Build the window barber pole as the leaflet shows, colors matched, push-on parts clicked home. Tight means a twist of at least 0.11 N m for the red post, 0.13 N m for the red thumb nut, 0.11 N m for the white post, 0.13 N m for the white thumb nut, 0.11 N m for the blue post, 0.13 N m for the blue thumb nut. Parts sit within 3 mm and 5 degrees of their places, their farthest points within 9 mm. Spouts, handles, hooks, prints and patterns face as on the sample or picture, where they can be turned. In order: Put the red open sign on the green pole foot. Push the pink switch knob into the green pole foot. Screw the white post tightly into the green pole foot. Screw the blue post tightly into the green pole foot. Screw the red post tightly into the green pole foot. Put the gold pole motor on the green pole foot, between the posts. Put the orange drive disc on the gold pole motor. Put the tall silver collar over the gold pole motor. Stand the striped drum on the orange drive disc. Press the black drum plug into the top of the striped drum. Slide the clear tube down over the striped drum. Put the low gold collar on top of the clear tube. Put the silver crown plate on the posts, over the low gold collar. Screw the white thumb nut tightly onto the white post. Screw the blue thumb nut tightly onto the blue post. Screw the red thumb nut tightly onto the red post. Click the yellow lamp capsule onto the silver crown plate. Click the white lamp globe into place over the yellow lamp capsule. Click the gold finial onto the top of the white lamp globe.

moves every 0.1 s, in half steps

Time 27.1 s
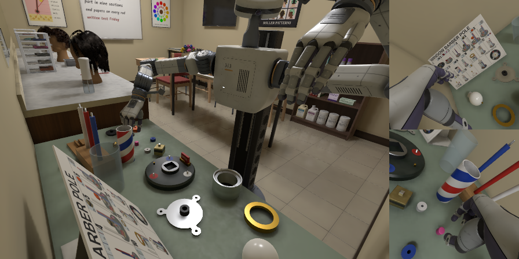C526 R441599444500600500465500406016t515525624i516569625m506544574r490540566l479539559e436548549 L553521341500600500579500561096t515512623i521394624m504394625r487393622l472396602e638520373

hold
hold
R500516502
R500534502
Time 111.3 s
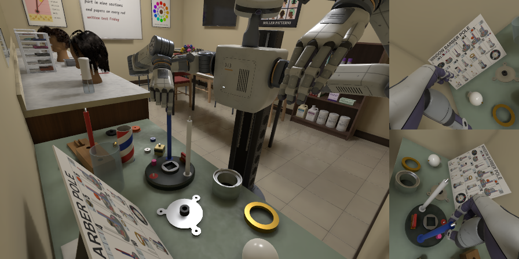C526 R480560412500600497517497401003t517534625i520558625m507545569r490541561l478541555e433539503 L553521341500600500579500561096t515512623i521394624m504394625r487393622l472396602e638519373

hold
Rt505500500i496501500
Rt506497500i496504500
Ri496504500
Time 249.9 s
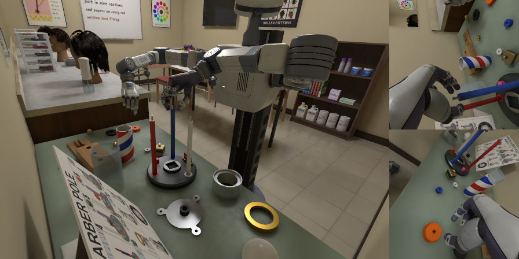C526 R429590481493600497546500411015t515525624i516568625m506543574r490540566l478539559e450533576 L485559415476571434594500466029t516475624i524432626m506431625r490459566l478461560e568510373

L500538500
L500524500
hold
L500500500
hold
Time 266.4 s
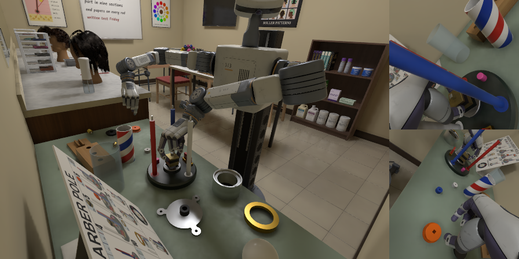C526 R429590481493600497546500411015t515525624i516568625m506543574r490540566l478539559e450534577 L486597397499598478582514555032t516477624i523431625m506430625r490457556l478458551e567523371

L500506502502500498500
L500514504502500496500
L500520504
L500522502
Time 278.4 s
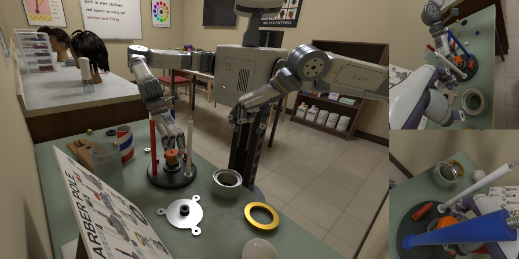C526 R486593397495600495575500434043t516517624i524574626m506575625r490543556l478541551e438528487 L543560382500600501597500474049t516485624i524421625m506421626r490460566l478461559e646526376

hold
hold
R500508500498498500500
R502516500496498500500
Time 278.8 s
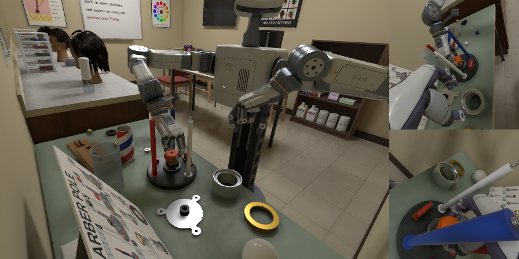C526 R486594397495600495575500434043t516517624i524574626m506575625r490543556l478541551e438528487 L543560382500600501597500474049t516485624i524421625m506421626r490460566l478461559e646526376

R502520500
R502520500
R500520500
R500522500
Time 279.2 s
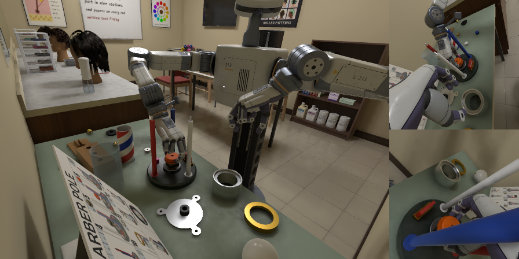C526 R486597397495600493576499435043t516517624i524574626m506575625r490543556l478541551e438530487 L543560383500600501597500474049t516485624i524421625m506421626r490460566l478461559e646526376

R500518500
hold
hold
R498506500t500512498i499495499m500493498 L494516498496506502500t499506500i500494500m500494500
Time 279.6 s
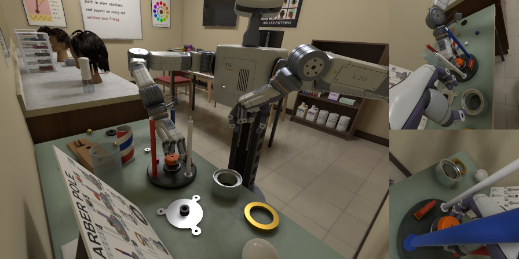C526 R486598397495600493576499435043t516516624i524574626m506575625r490543556l478541551e438531487 L543560382500600500597500474049t515485624i524421625m506421626r490460566l478461559e646526376

R496506500t500504500i500498500m500498500 L488534496492510504500t499518500i500482500m500482500
Rt500499500i500501500m500501500 L480558493486518506500t500526499i500477500m500474500
R498502500t500497500i500503500m500503500 L476572491480524507500
R498484500t500495500i500505500m500506500 L474582491478526509500i500490498e486512492
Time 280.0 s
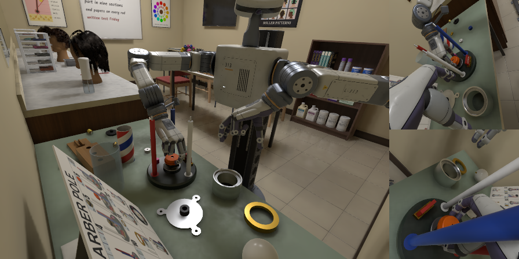C526 R486598397495600493576499435047t516514624i524576626m506577625r490543556l478541551e438531487 L539572381495599490592500461096t515511624i524397625m506395626r490460566l478461559e644528375

R498460500t500491500i500511500m500509500r500498503l500500503 L474580491478526511500t500503499
R500432500t499495500r500499503l500499503e500458506 L476576493480524509500
R502416500i500505500m500504500r500498507l501498506 L480570495484520508500
R500408498r500500504l500499504 L488556496490512506500
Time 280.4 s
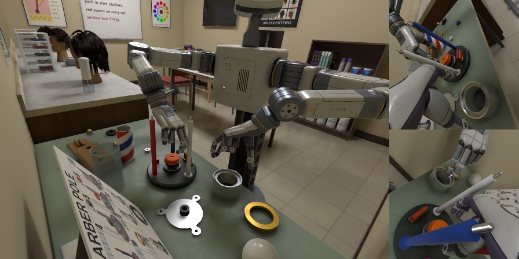C526 R486584397495600493576499434062t515508624i524586626m506585625r490541562l478540556e438525488 L534587379487597479585500447096t515512623i524397625m506394626r490460566l478461559e641531373

R500406500r500500504 L494540498494506504500
R500408500r500500502l500500502e506452504 L500520498
R502408500r500500502e508452502 L500506500
R502408500
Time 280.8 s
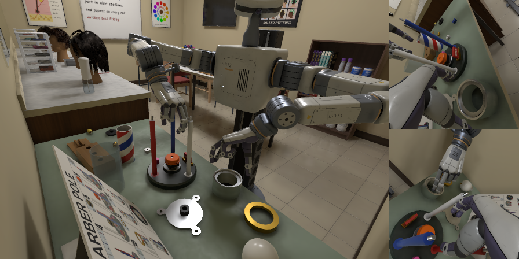C526 R486565397495600493576499435062t515508624i524585626m506585625r490541564l478540558e439516490 L533591379485596477584500446096t515512623i524397625m506394626r490460566l478461559e640533373

R498412500500502500500r500499501l501500501
R482424505500510500500r500499501 L500500500
R462442513502518500500
R441468520502528498500r500500501e491478544
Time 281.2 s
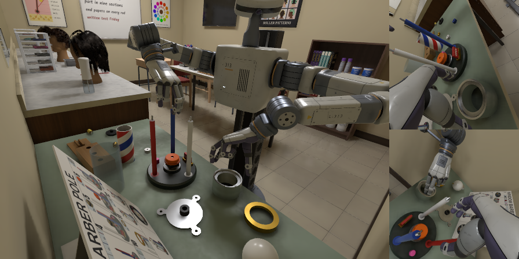C526 R481551399495600494570500428062t515508624i524585626m506585625r490540566l479539559e439509493 L533591379485596477584500446096t515512623i524397625m506394626r490460566l478461559e640533373

R429488524500534498500e487484554
R423500526500538498500e484492558
R421502526502538496500e487496554
R423506526502538496500e491496550
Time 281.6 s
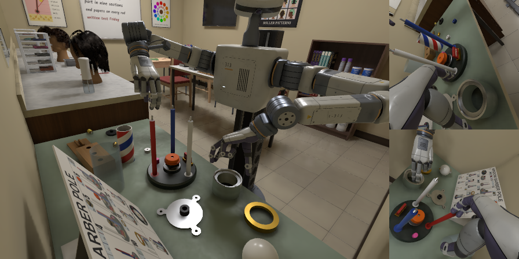C526 R466550404496600496548499413062t515508624i524585626m506585625r490540566l479540559e436507504 L533591379485596477584500446096t515512623i524397625m506394626r490460566l478461559e640533373

R423508526502538498500
R423512526502538498500
R425514524500538498500
R425518524500538498500
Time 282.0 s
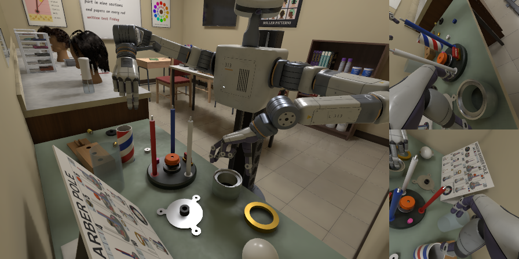C526 R450553409497600498523499403062t515508624i524585626m506585625r490540566l479540559e435508513 L533591379485596477584500446096t515512623i524397625m506394626r490460566l478461559e640533373

R425520526502538498500e497500536
R427524526502536498500e499498532
R427524524502536498500
R433524522502534498500
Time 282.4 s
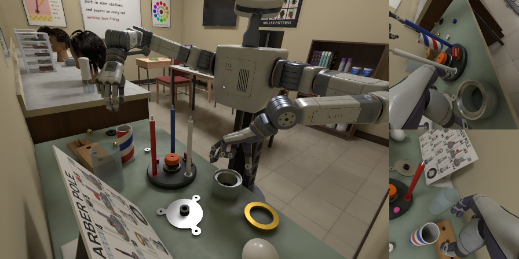C526 R437557414499600500500500400062t515508624i524585626m506585625r490540566l479540559e434508520 L533591379485596477584500446096t515512623i524396625m506394626r490460566l478461559e640533373

R441520518500530498500
R456516515500524500500
R470510511500516500500
R486506506
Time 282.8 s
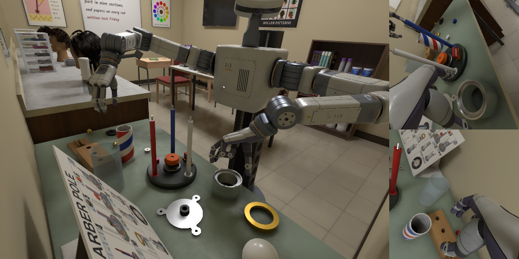C526 R427561417500600500482500402062t515508624i524585626m506585625r490540566l479540559e434510523 L533591379485596477584500446096t515512623i524396625m506394626r490460566l478461559e640533373

hold
hold
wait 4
R500500500500502500500
hold
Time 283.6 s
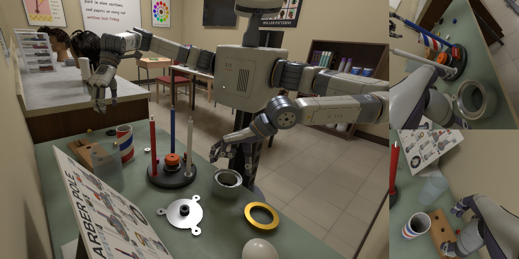C526 R427561417499600500482500402062t515508624i524585626m506585625r490540566l479540559e434510524 L533591379485596477584500446096t515512623i524396625m506394626r490460566l478461559e640533373

hold
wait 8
L498518502
L498536502
L498548502e492508496
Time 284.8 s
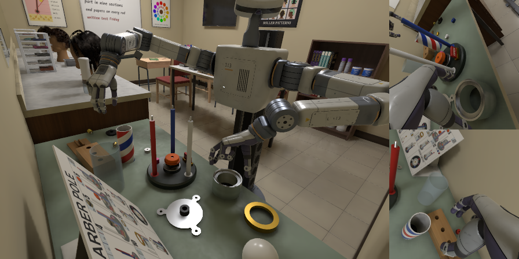C526 R427561417499600500481500402062t515508624i524585626m506585625r490540566l479540559e434510524 L533594379486596477584500446096t515512623i524396625m506394626r490460566l478461559e639534373

L498548502e492508496
L500542502e490506496
R500500500 L500532502
L500518500
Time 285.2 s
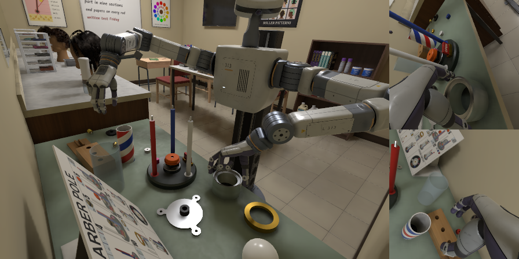C526 R427561417499600500481500402062t515508624i524585626m506585625r490540566l479540559e434510524 L533603379485596477584500446096t515512623i524396625m506394626r490460566l478461559e638535372

hold
hold
hold
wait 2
Lt500490502i500505501m500504500
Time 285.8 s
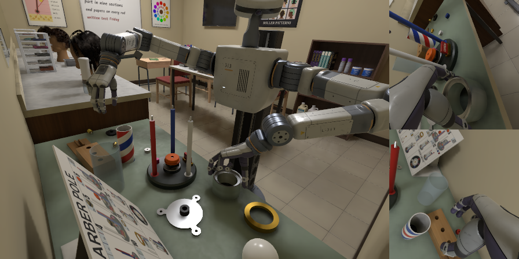C526 R427561417499600500481500402062t515508624i524585626m506585625r490540566l479540559e434510524 L533604379485596477584500446096t515512623i524396625m506394626r490460566l478461559e638536372

Li500505501
Li500499500m500504500
Lt500499501m500504500
Lm500504500
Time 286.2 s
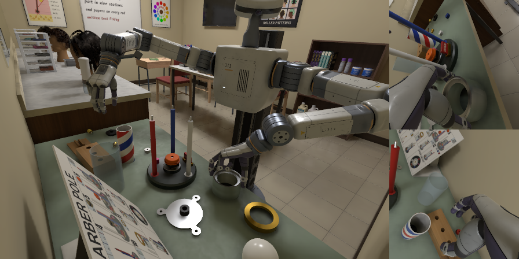C526 R427561417499600500481500402062t515508624i524585626m506585625r490540566l479540559e434510524 L533604379485596477584500446094t515507624i524397625m506400626r490460566l478461559e638536372

Lm500504499
Lm500504500
Lt500495501i500501500m500501500
Lt500487502i500504501m500504500r500500497l501500498
Lt500481503i500507502m500507500
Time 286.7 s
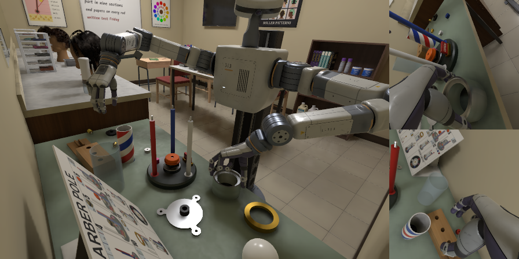C526 R427561417499600500481500402062t515508624i524585626m506585625r490540566l479540559e434510524 L533604379485596477584500446092t515507624i524398626m506402625r490460566l478461559e638536372

Lt500481503m500508501r500500497l501500497
Li500507501m500509500r500500497
Lm500510500r500500497l501500498
Lt501483502r500500497l500500498
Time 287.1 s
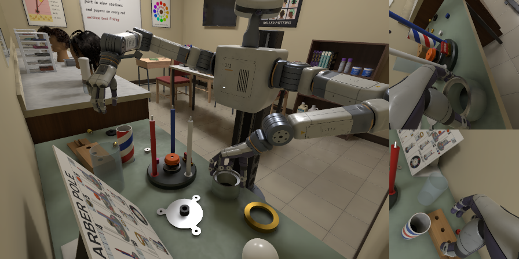C526 R427561417499600500481500402062t515508624i524585626m506585625r490540566l479540559e434510524 L533604379485596477584500446089t515504625i524401626m506401625r490460562l479461556e638536372

Lm500511500r500500497l500500498
hold
L500490500i499505502r500499497l500499498
L498472500
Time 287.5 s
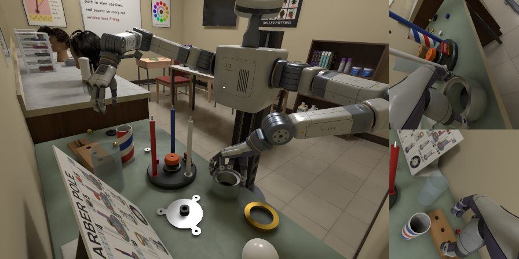C526 R427561417499600500481500402062t515508624i524585626m506585625r490540566l479540559e434510524 L533603379486596477584500446089t516504625i524399626m506401625r490460558l479460553e638536372

L494448504500498500500
L490428514500494500500t500485502i499507502r500499499l500499498
L483410524500490500500
L479402531500486500500
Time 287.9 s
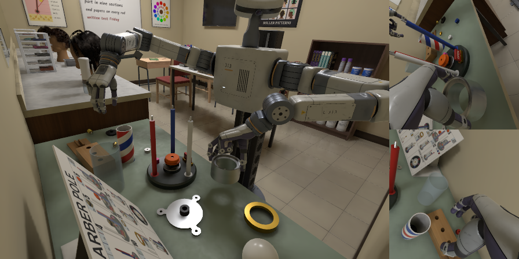C526 R427561417499600500481500402062t515508624i524585626m506585625r490540566l479540559e434510524 L531588382487596476587500451089t516504625i524400626m506401625r490459557l478459551e638532372

L475398535500486500500t499484502r499499499
L475396535500484500500e470458489
L475394535500484500500e464452489
L475394535500484500500e462450489
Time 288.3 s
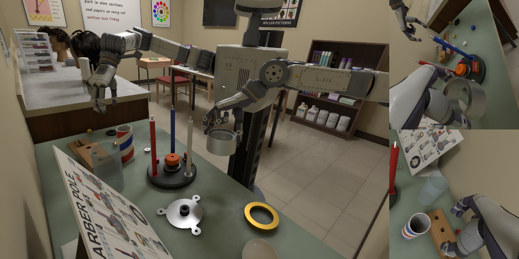C526 R427561417499600500481500402062t515508624i524585626m506585625r490540566l479540559e434509523 L526566389489596475592500461089t515504625i524400626m506402625r490458556l478459551e632524370

L475396535500486500500e458450491
L475396535500486500500e454442495
L475394535500484500500e452436499
L475394535500484500500e450434503
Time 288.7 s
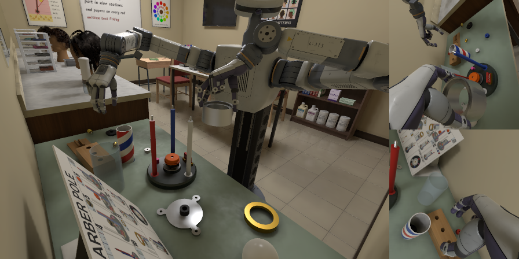C526 R427561417499600500481500402062t515508624i524585626m506585625r490540566l479540559e434509524 L521545396492596474596500471089t515504625i524400626m506402625r490458556l478459551e623513369

L467398535500484500500e442432506
L455406533500482500500e432428512
L435436522500480500500e420438512
R498500500 L414478508500478500500e408456509
